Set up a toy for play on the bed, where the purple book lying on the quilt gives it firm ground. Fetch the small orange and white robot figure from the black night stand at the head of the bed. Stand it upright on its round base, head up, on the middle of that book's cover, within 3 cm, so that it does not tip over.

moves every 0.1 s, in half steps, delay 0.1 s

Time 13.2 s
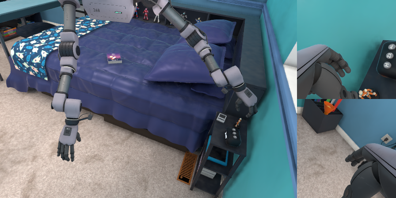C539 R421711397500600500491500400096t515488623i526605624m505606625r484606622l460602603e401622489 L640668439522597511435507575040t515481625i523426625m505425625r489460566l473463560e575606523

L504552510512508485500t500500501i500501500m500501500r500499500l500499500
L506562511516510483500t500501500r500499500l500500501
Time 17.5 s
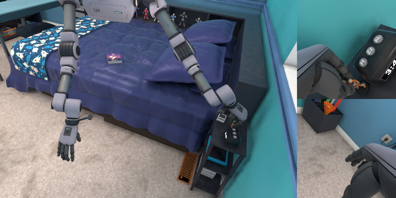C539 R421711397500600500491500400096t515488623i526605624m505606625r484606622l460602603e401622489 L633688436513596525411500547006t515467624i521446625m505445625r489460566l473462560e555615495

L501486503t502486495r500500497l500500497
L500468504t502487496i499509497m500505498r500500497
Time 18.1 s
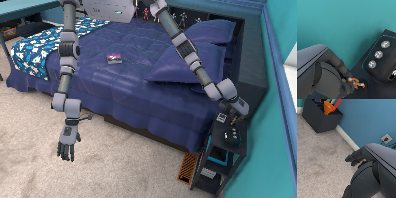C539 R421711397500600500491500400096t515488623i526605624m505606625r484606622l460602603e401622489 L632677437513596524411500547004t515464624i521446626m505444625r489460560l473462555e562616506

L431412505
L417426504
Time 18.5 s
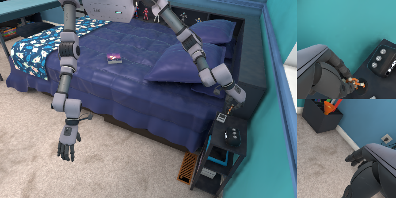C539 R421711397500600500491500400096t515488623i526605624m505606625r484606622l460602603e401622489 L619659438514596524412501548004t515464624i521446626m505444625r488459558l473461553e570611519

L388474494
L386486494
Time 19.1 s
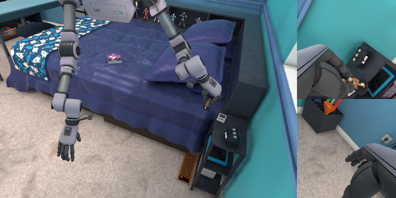C539 R421711397500600500491500400096t515488623i526605624m505606625r484606622l460602603e401622489 L584653437514596524413500549004t515464624i521446626m505444625r488458556l472461551e555625518

L388524490
L390528491
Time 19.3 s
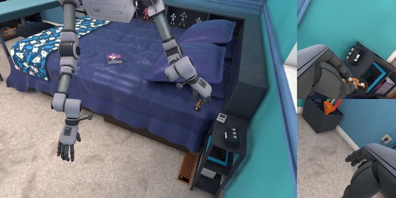C539 R421711397500600500491500400096t515488623i526605624m505606625r484606622l460602603e401622489 L573655436514596524413500549004t515464624i521446626m505444625r488458556l472461551e543631515

L394530490
L400532491
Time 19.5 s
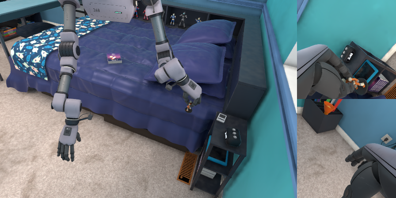C539 R421711397500600500491500400096t515488623i526605624m505606625r484606622l460602603e401622489 L561657435514596524413500549004t515464624i521446626m505444625r488458556l472461551e531636513

L421526492
L446520496
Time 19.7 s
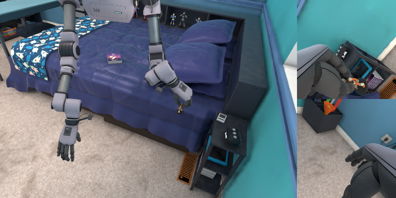C539 R421711397500600500491500400096t515488623i526605624m505606625r484606622l460602603e401622489 L551661434514596524413500549004t515464624i521446626m505444625r488458556l472461551e519639512

L475510499
L494504500
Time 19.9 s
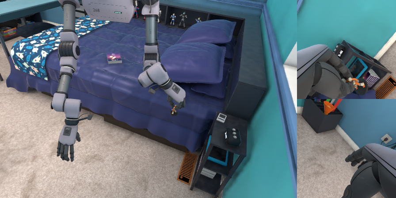C539 R421711397500600500491500400096t515488623i526605624m505606625r484606622l460602603e401622489 L544663433514596524413500549004t515464624i521446626m505444625r488458556l472461551e512640512

hold
hold
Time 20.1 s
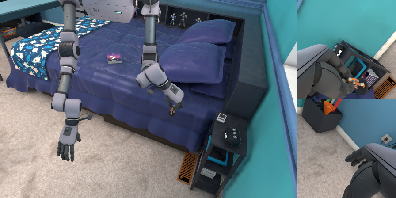C539 R421711397500600500491500400096t515488623i526605624m505606625r484606622l460602603e401622489 L543663433514596524413500549004t515464624i521446626m505444625r488458556l472461551e511640512

hold
B497498500
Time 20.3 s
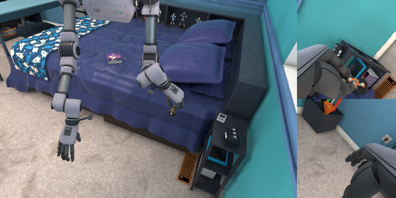C539 R421711397500600500491500400096t515488623i526605624m505606625r484606622l460602603e401622489 L543663433514596524413500549004t515464624i521446626m505444625r488458556l472461551e511640512

L500500500 B493495500
B489491500
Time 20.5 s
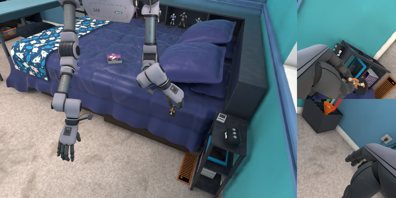C539 R421710397500600500491500400096t515488623i526605624m505606625r484606622l460602603e401622490 L543663434514596524413500549004t515464624i521446626m505444625r488458556l472461551e511640512

B484487500
B479484500
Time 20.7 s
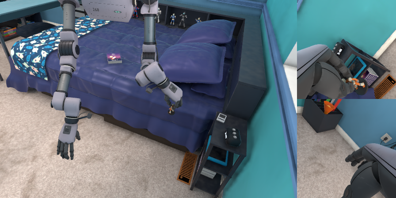C539 R419711400500600500491500400096t515488623i526605624m505606625r484606622l460602603e399622492 L541663437514596524413500549004t515464624i521446626m505444625r488458556l472461551e509640514

B475481500
B470477500
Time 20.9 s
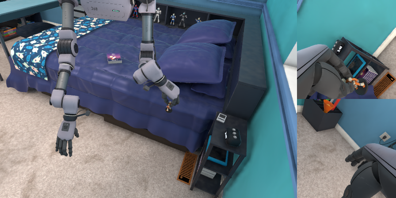C539 R417711403500600500491500400096t515488623i526605624m505606625r484606622l460602603e397622496 L539663440513596524413500549004t515464624i521446626m505444625r488458556l472461551e507640519

B466474500
B462470500
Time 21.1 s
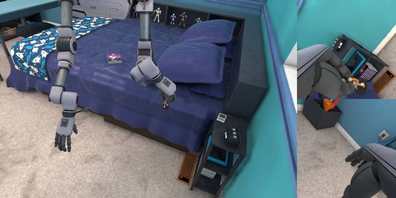C539 R412711412500600500491500400096t515488623i526605624m505606625r484606622l460602603e393622503 L534663448514596524413500549004t515464624i521446626m505444625r488458556l472461551e503640525

B458467500
B455465500
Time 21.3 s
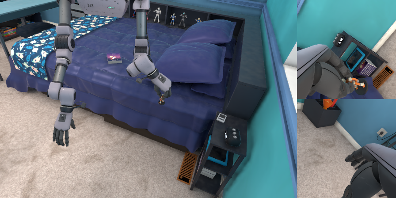C539 R406711420500600500491500400096t515488623i526605624m505606625r484606622l460602603e387622511 L528663457514596524413500549004t515464624i521446626m505444625r488458556l472461551e497640533

B452463500
B449460500
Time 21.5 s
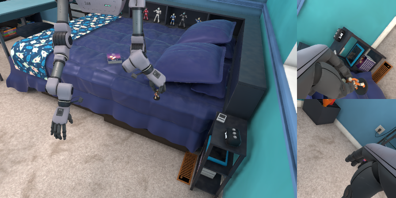C539 R400711431500600500491500400096t515488623i526605624m505606625r484606622l460602603e381622521 L522663467513596524413500549004t515464624i521446626m505444625r488458556l472461551e491640543

B447459500
B445457499
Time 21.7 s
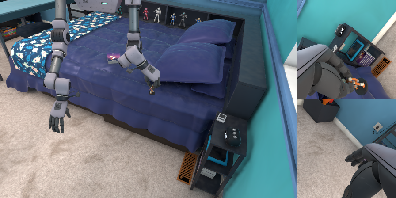C539 R392711442500600500491500400096t515488623i526605624m505606625r484606622l460602603e374622532 L514663479513596524413500549004t515464624i521446626m505444625r488458556l472461551e484640555

B443456500
B440454500
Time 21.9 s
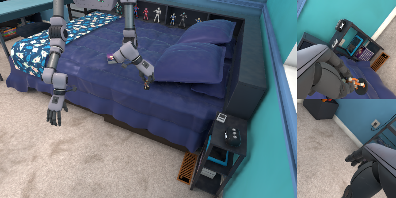C539 R384711454500600500491500400096t515488623i526605624m505606625r484606622l460602603e366622544 L506663491514596524413500549004t515464624i521446626m505444625r488458556l472461551e476640567

B440454500
B440453500
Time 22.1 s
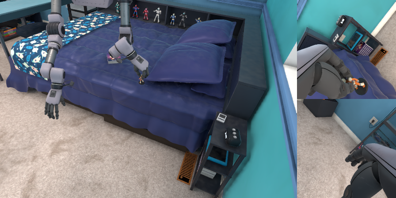C539 R376711468500600500491500400096t515488623i526605624m505606625r484606622l460602603e358622557 L498663505513596524413500549004t515464624i521446626m505444625r488458556l472461551e468640580

B439452500
B440453500
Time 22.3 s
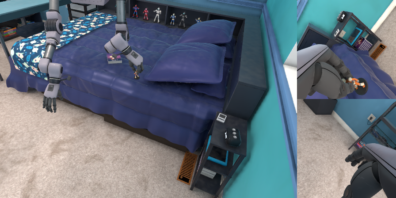C539 R367711482500600500491500400096t515488623i526605624m505606625r484606622l460602603e349622571 L489663518514596524413500549004t515464624i521446626m505444625r488458556l472461551e459640593

B440453499
B441454500
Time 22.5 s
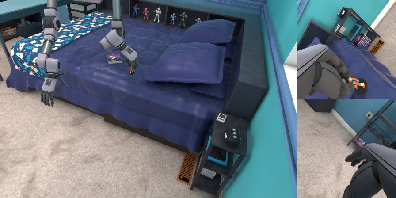C539 R358711495500600500491500400096t515488623i526605624m505606625r484606622l460602603e340622585 L480663532513596524413500549004t515464624i521446626m505444625r488458556l472461551e450640607

B440454500
Lt501488495i499510496m500503498r500499500l500499499 B443456500
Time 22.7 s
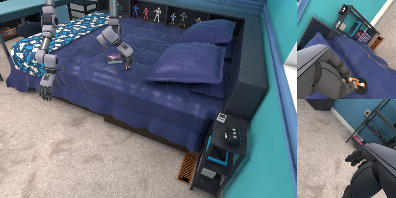C539 R350711508500600500491500400096t515488623i526605624m505606625r484606622l460602603e332622598 L472663545514596524413500549004t515464624i521446626m505444625r488458556l472461551e442640620

B446458500
B448459500
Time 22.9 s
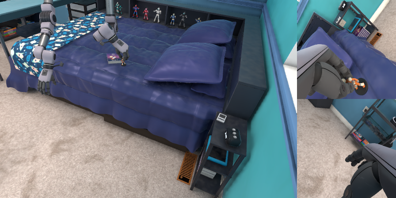C539 R342711522500600500490500400096t515488623i526605624m505606625r484606622l460602603e324622611 L464664558514596524413500549004t515464624i521446626m505444624r488457556l472460551e434640633

B450461500
B453463500
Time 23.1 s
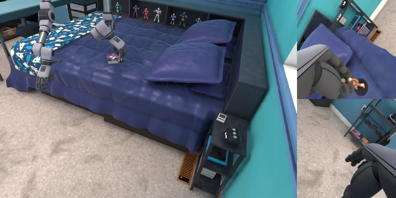C539 R334711533500600500491500400096t515488623i526605624m505606625r484606622l460602603e316622623 L457663569514596524413500549004t515464623i521446626m505444624r488457556l472460550e426640645

B456466500
B460469500
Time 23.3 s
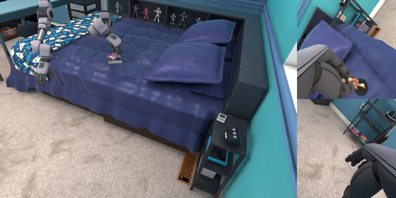C539 R328711544500600500491500400096t515488623i526605624m505606625r484606622l460602603e309622633 L450663580513596524413500549004t515464623i521446626m505444624r488457556l472460550e419640656

B463472500
B468475500
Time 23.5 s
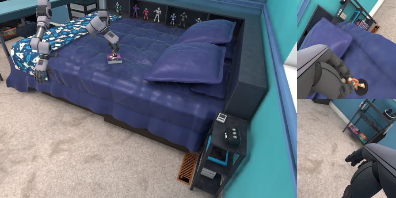C539 R323711550500600500491500400096t515488623i526605624m505606625r484606622l460602603e304622643 L446663587514596524413500549004t515464623i521446626m505444624r488457556l472460550e414640665

B471478499
B476481499
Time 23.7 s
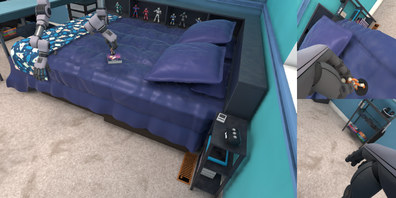C539 R319711558500600500491500400096t515488623i526605624m505606625r484606622l460602603e299622650 L441663594514596524413500549004t515464623i521446626m505444624r488457556l472460550e409640673

B481485500
B486489501
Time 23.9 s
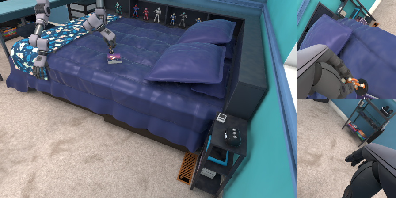C539 R314711565500600500490500400096t515488623i526605624m505606625r484606622l460602603e295622656 L436663601514596524413500549004t515464623i521446626m505444624r488457556l472460550e405640678

B491493500
B495496500
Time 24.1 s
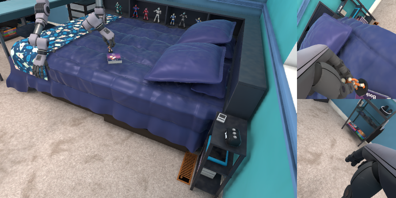C539 R312711567500600500491500400096t515488623i526605624m505606625r484606622l460602603e293622659 L435663604514596524413500549004t515464623i521446626m505444624r488457556l472460550e403640682

hold
hold
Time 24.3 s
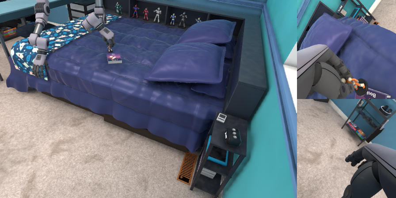C539 R312711568500600500490500400096t515488623i526605624m505606625r484606622l460602603e292622661 L434663605514596524413500549004t515464623i521446626m505444624r488457556l472460550e402640683

hold
hold
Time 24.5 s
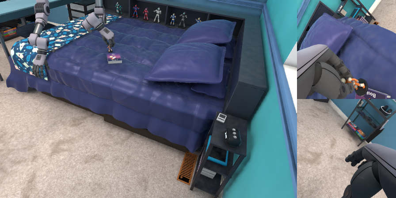C539 R312711568500600500490500400096t515488623i526605624m505606625r484606622l460602603e292622661 L434663604514596524413500549004t515464623i521446626m505444624r488457556l472460550e402640683

Lt503488496m500504499
hold
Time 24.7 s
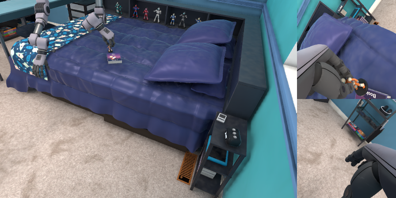C539 R312711568500600500490500400096t515488623i526605624m505606625r484606622l460602603e292622661 L434663604514596524413500549004t515464623i521446626m505444624r488457556l472460550e402640683

hold
L501500503
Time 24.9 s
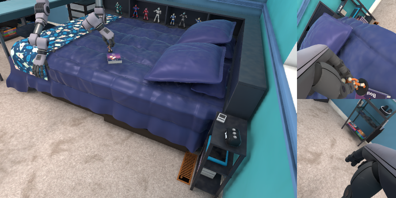C539 R312711568500600500490500400096t515488623i526605624m505606625r484606622l460602603e292622661 L434663604514596524413500549004t515464623i521446626m505444625r488457556l472460550e402640683

L503508520500502500500
L503518542498506499500
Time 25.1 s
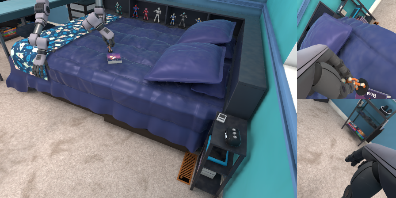C539 R312711568500600500490500400096t515488623i526605624m505606625r484606622l460602603e292622661 L434663605514596524413500549004t515464623i521446626m505444625r488457556l472460550e402640683

L505532569495514496500
L507548587491522494500
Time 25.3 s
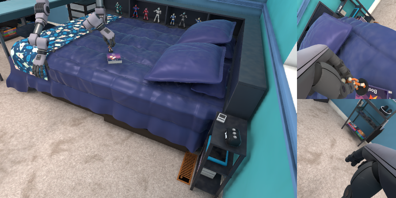C539 R312711568500600500490500400096t515488623i526605624m505606625r484606622l460602603e292622661 L435666610515596523414501552004t515464623i521446626m505444625r488457556l472460550e403641688

L507564587491528496500
L505572573491528496500
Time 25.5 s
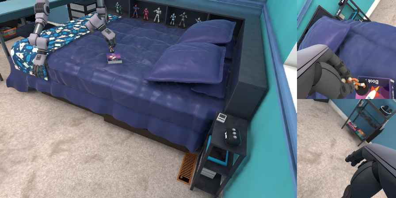C539 R312711568500600500491500400096t515488623i526605624m505606625r484606622l460602603e292622661 L436671619519597518419505559004t515464623i521446626m505444625r488457556l472460550e404642701

L504562545493518497500
L503550520496508499500
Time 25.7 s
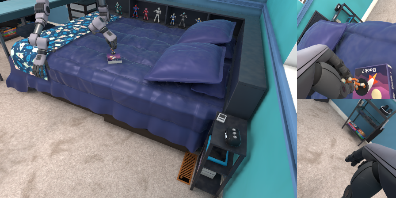C539 R312711568500600500491500400096t515488623i526605624m505606625r484606622l460602603e292622661 L436677625521597514424507565004t515464623i521446626m505444625r488457556l472460550e406642715

L500536504
L500524500
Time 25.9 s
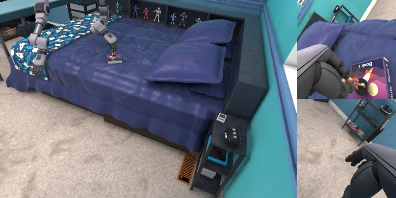C539 R312711568500600500490500400096t515488623i526605624m505606625r484606622l460602603e292622661 L437683627522597512427508567004t515464623i521446626m505444625r488457556l472460550e406641720

L500514500
hold
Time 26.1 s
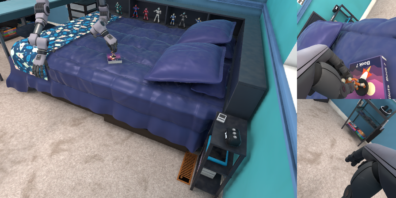C539 R312711568500600500490500400096t515488623i526605624m505606625r484606622l460602603e292622661 L437685627522597512427509567004t515464623i521446626m505444625r488457556l472460550e406641720

L499504502
hold
Lt501491498i499507497m500502499
L499502502t500497499i500503499m500501499
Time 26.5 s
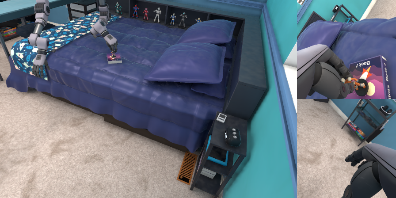C539 R312711568500600500490500400096t515488623i526605624m505606625r484606622l460602603e292622661 L437685627522597512427509567005t515464624i521446626m505444625r488457556l472460550e406641720

Lt500501500i500499500m500499500
L499500502
Lt500501500i500499500m500499500
L500498500m500499500
